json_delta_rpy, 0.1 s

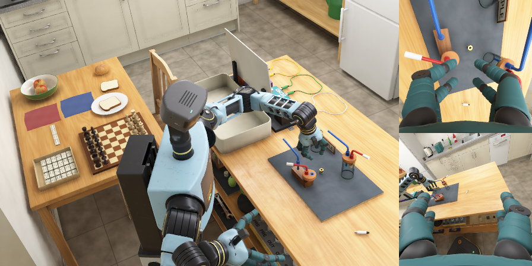R 307 -321 452, 70 59 -40, 50 -80 -32, 112, tips 19 -66 131, 19 66 131, -19 66 131, -19 -66 131. L 482 300 175, 19 15 -97, 89 39 24, 28, tips 19 22 131, 19 -22 131, -19 -22 131, -19 21 131. Base. Camera 353 -1015 1394, -18 75 -64, 98 12 -13

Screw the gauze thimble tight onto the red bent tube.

{"left": {"position": {"x": 1.7, "y": 3.2, "z": -5.0}, "rotation": {"roll": 3.5, "pitch": 0.4, "yaw": -9.2}}}
